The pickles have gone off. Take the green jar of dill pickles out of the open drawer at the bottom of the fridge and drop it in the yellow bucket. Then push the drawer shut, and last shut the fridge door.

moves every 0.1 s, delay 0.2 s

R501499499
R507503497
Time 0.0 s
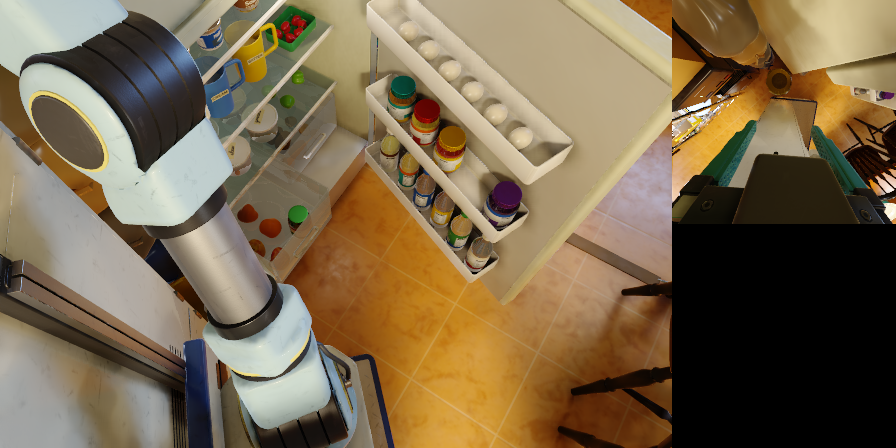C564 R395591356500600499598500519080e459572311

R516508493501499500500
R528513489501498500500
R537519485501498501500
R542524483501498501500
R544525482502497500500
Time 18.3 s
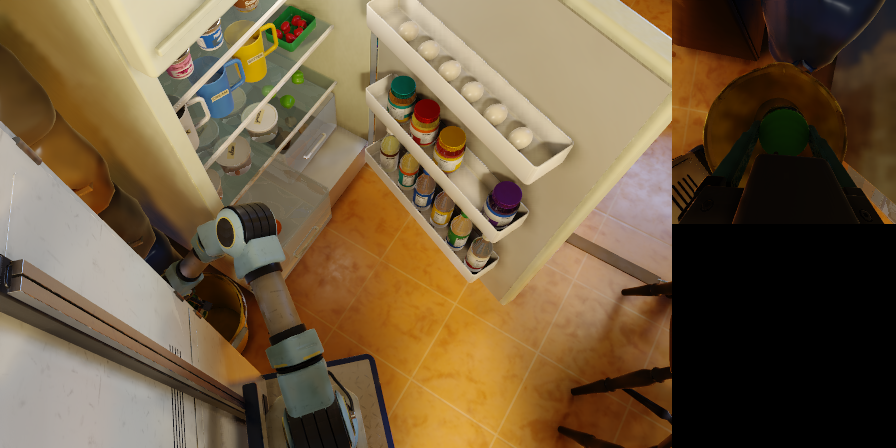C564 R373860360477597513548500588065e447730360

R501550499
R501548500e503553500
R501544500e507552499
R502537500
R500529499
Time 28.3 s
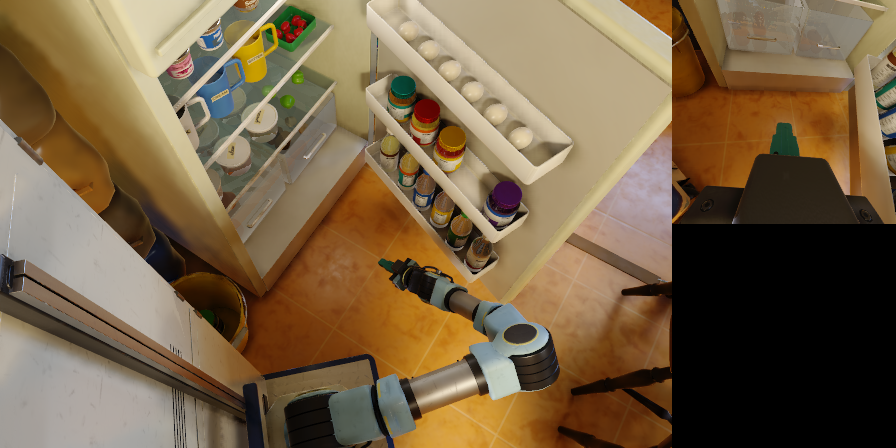C564 R518846387453568556569489572000e579736295

R546489475501501498500e496474483
R547489475501502498500
R547490475501502498500
R546490474501501498500
R546490474501501498500
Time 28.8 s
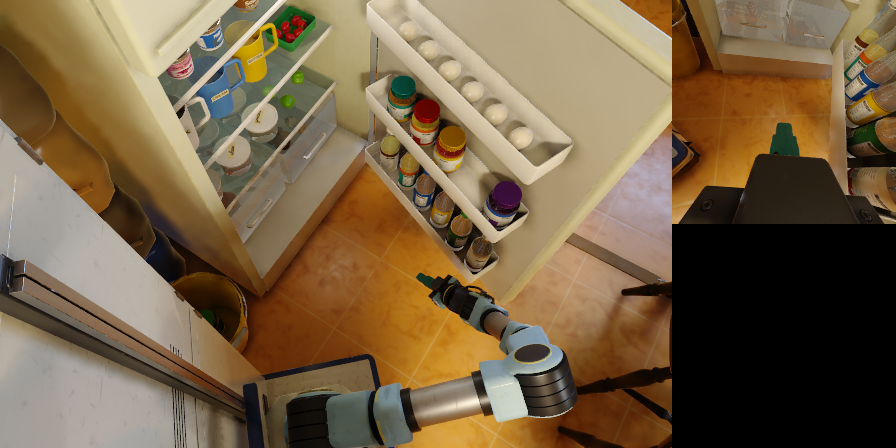C564 R547840372458568559571484569000e578723283

R547490475501502497500e495485491
R547489476501502497500e496489492
R548488478502502498500e498494489
R549487482502503498500e500498489
R550486489503503498500e502503492
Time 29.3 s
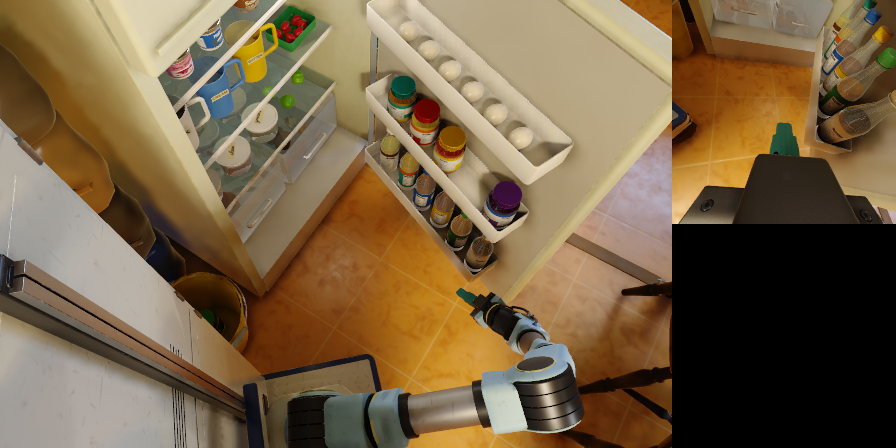C564 R573835359462569562572480566000e576715277

R552484495504504498500e503506494
R551483501505505498500e504510497
R551481507506505498500e504511499
R549481515506505498500e506516503
R548480520507506498500
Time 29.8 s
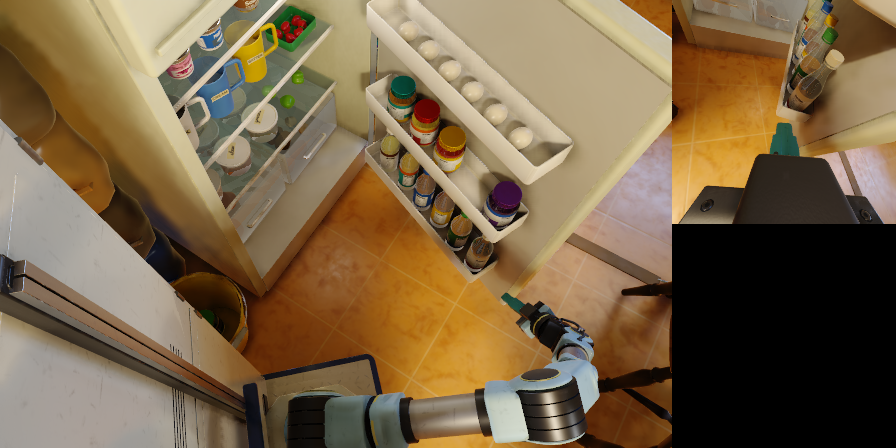C564 R601827355469566569576473560000e577716273

R547480523507506499500
R546479525507506499500
R543480525507506498500e506524513
R540482523507506498500e506527510
R531486517506505499500
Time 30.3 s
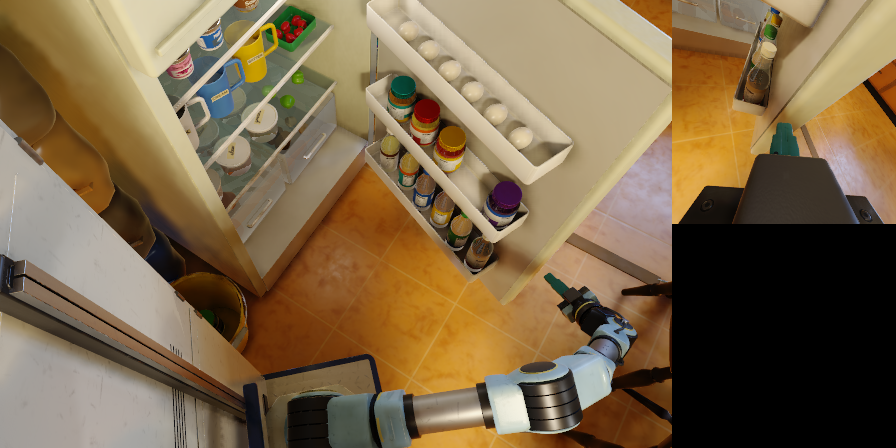C564 R628817366477557579580465548000e580727278

R522489512504503499500
R511494506502502499500
R503498502501501500500
hold
hold
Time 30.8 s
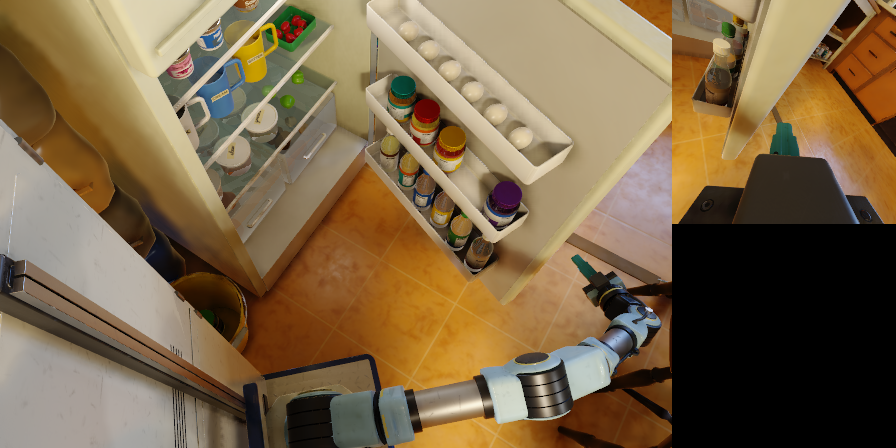C564 R643811374484551585583460540000e581737283

hold
hold
R501499512
R502499526
R499499537
R495498540
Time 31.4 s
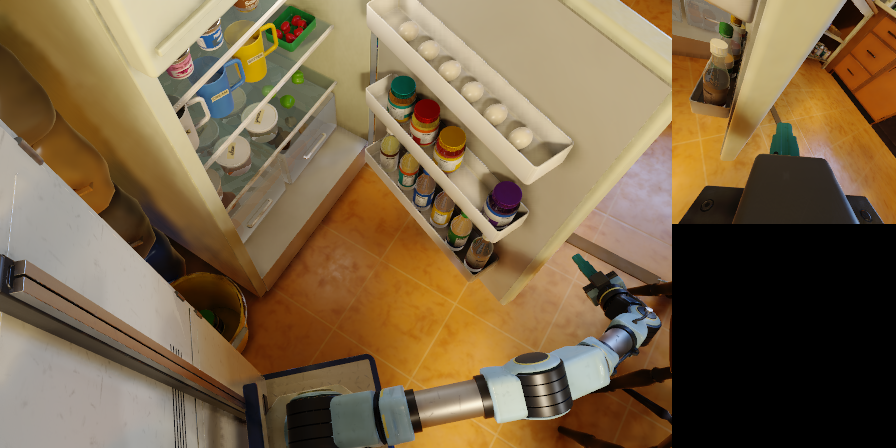C564 R643810376484551585583460539000e581738285

R489499535500499499500
R486499524500498499500
R482498508500497500500e500491497
R478499492500496501500e502483485
R470499480499494502500e501474479
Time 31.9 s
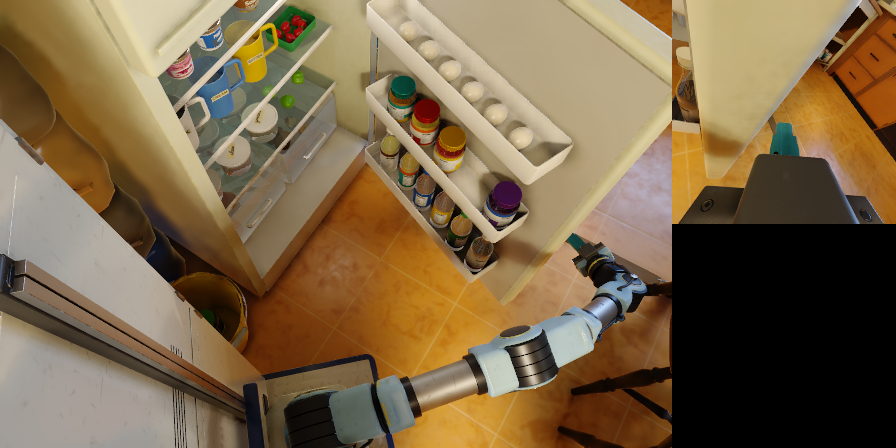C564 R639811394483551584582460541000e579743298

R461499476498492503500e499469478
R455499473497491503500e497467479
R450499472497491504500e495467480
R448500472496490504500e494471483
R447499474496490504500e493473487
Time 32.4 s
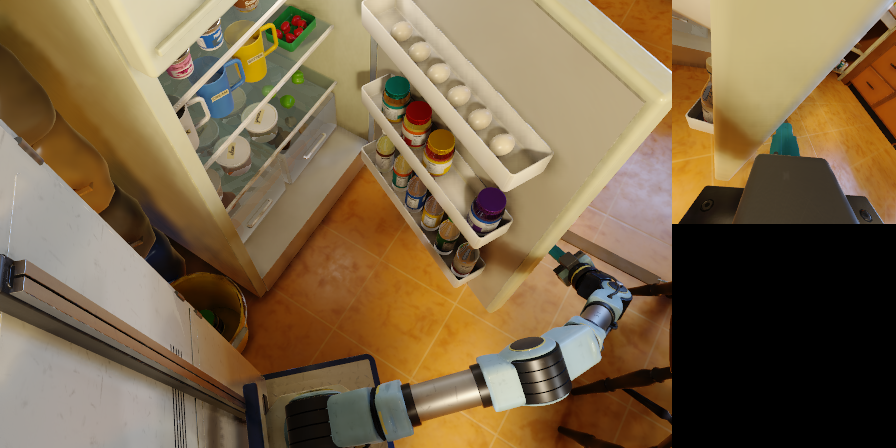C564 R621810385471552580578464552000e579729288

R446499478496490504500e492475491
R445499479495490504500e492477494
R444499482495489504500e491478497
R444499483495489503500e490479500
R445500486495490503500e489480503
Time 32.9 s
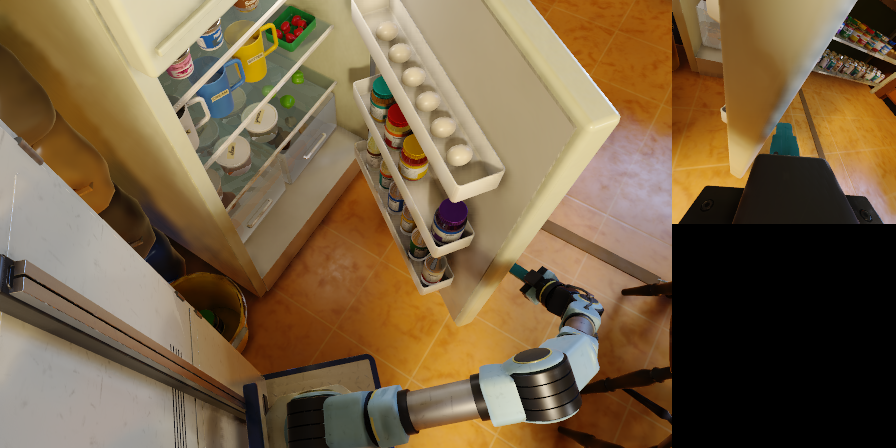C564 R592810371454555570570474567000e575713280

R444499488495490503500e487478512
R443499490495490502500e484477519
R443499492495490502500e485480518
R443500494495490502500e487485516
R443499497495491502500e488487516
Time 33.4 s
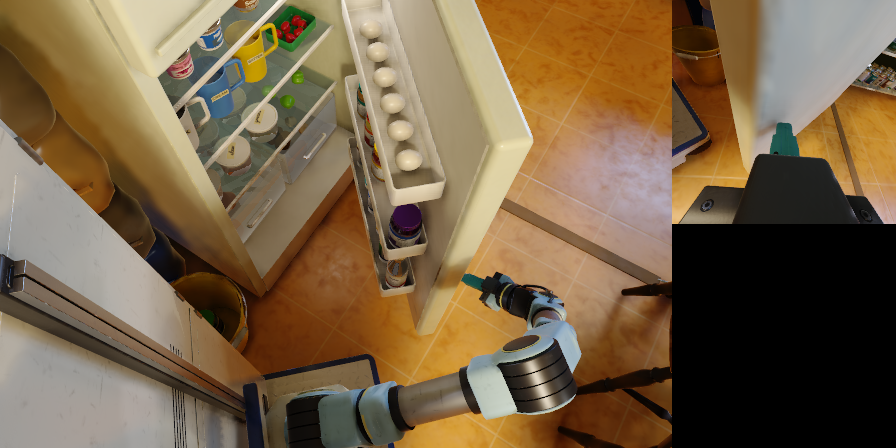C564 R562810363440558555557483580000e568701284

R443499499494491501500e487488519
R444499501495490501500e486490521
R444499503495491501500e486492523
R445500504495492501500e486493524
R444499506496493500500e486494524
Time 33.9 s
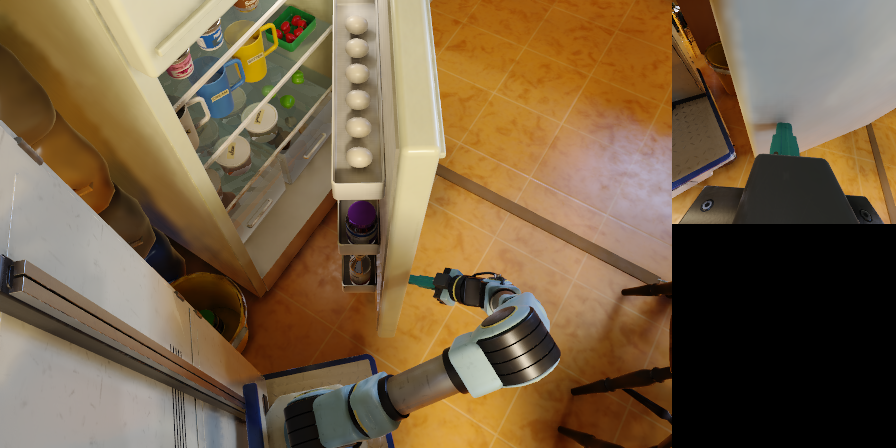C564 R530810361430561537542493591000e560694293

R445499508497494500500e487497523
R446499510498496500500e489499521
R446499512499497500500e490502520
R446499513
R447499514500498501500
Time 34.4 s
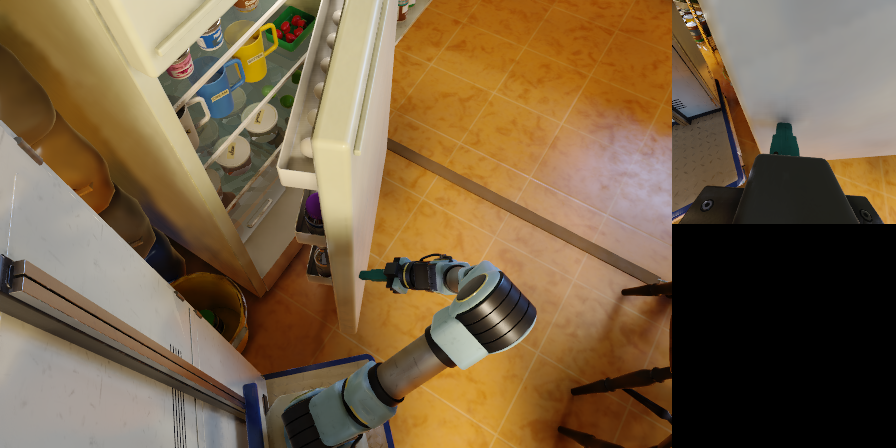C564 R500811364426563524531500595000e553691306

R447499516
R448499518e494512525
R451499519500499500500e494513525
R455499519e491513525
R459499518
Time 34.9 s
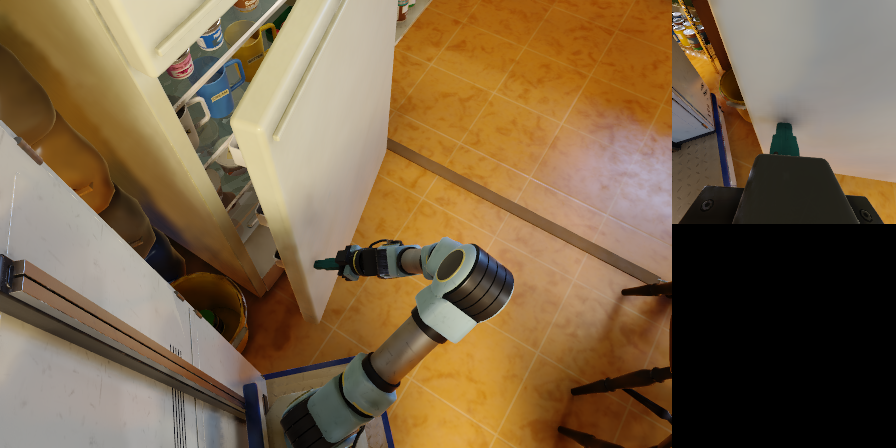C564 R471810372425563521528500596000e548695318

R465499517501500500500
R469499516
R473499515500499500500
R477499514
R481499511
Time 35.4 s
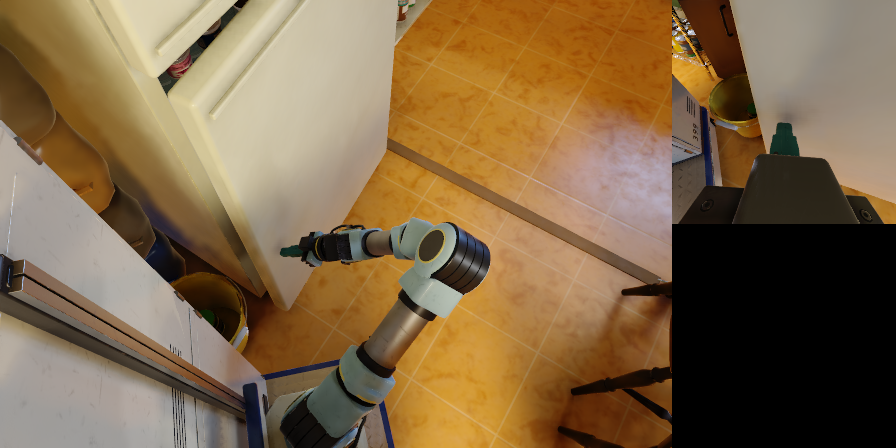C564 R450811381425563520527500596000e541701331

R484499510
R486499508
R492499505
hold
hold
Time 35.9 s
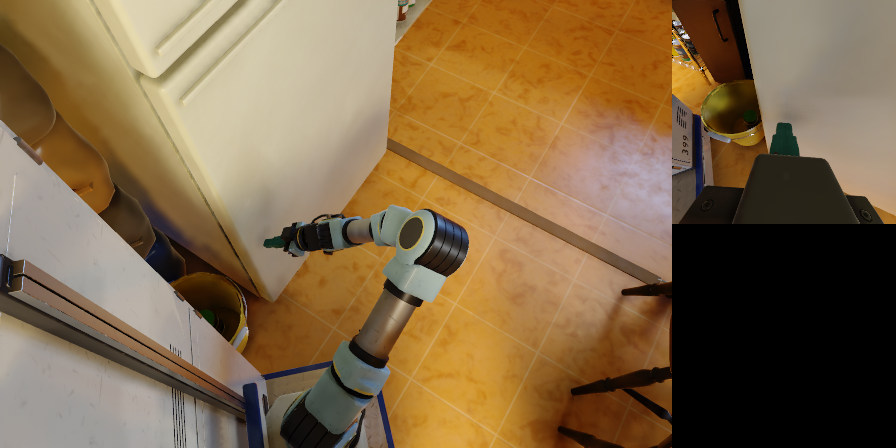C564 R439811387425563519526501597000e534702338

hold
R511498498500499499540
R522497497500498499540e499487491
R529496497500498498540
R533496496499498497540
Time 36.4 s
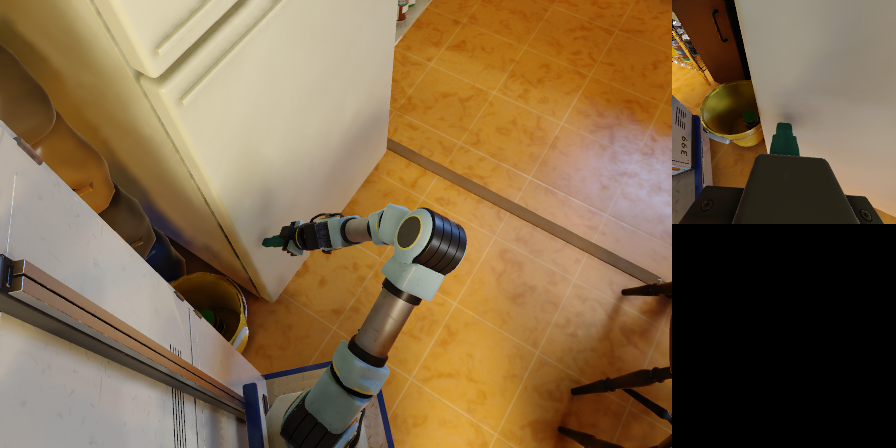C564 R440810387425564519525500597000e533701338

R534495495499497497540
R533496496500497497540
R528497497499498498540e500491491
R521497497499498498540
R511498498500499499540
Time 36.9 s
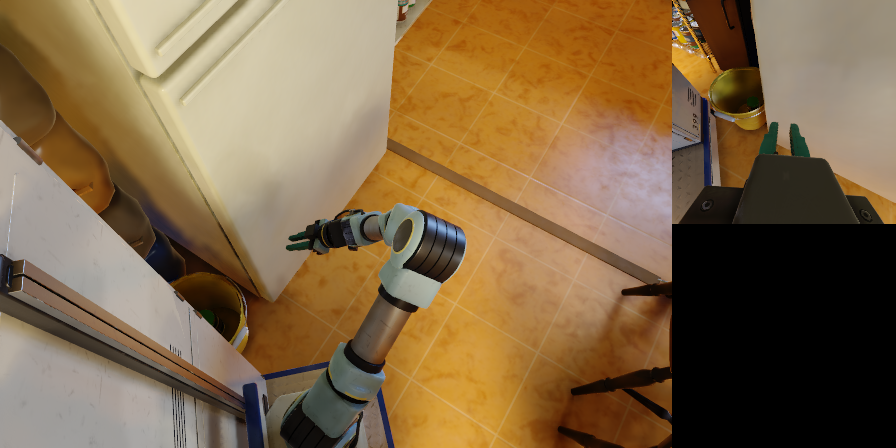C564 R458809386428567516521500598021e531692332

R503499499500499500540
R500500500500500500532
hold
hold
hold
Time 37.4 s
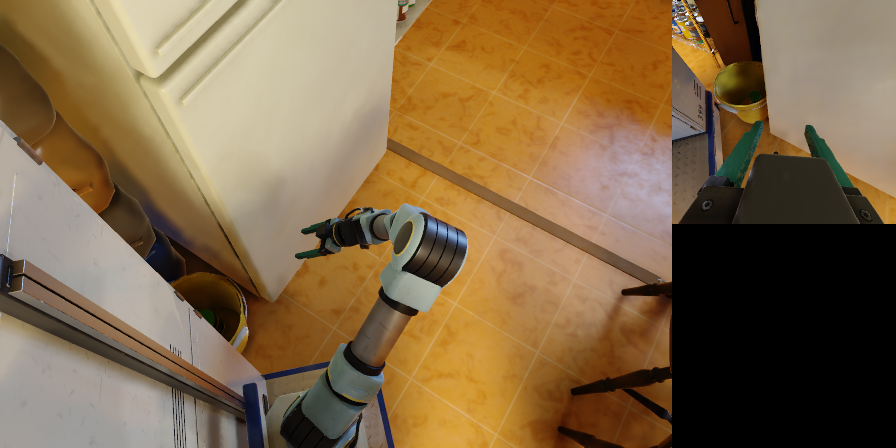C564 R463808385428568514519500598066e531690330

hold
hold
R499500500
hold
hold
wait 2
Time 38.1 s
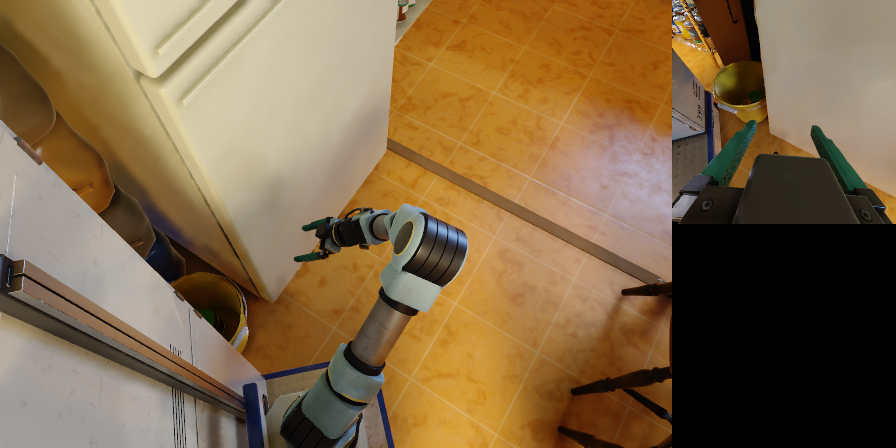C564 R463808385428568514520500598080e531690330

hold
hold
hold
hold
hold
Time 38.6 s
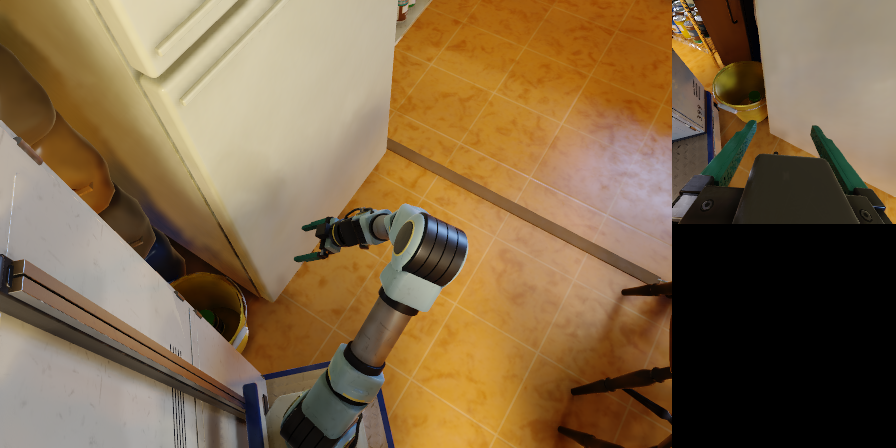C564 R463808385428568514520500598080e531690330

hold
R500499500
hold
hold
